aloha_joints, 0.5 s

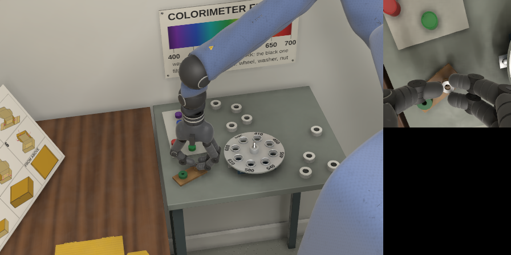R joints 111 5 -120 102 -59 15 -46, 690 127 31, 0 0 -100, -62 -79 0, 6, tips 0 -17 160, 15 11 161, -15 12 161. Torso joints 650. Camera -438 681 1226, 69 -33 -64, -47 -88 -5
[1.941, 0.079, -2.087, 1.775, -1.030, 0.258, -0.805, 0.04, 0.000, -0.017, 0.160, 0.015, 0.011, 0.161, -0.015, 0.012, 0.161, 0.650]

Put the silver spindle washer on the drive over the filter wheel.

[2.033, 0.252, -2.091, 1.969, -1.043, 0.257, -0.808, 0.00, 0.000, -0.013, 0.157, 0.015, 0.008, 0.159, -0.015, 0.009, 0.159, 0.650]
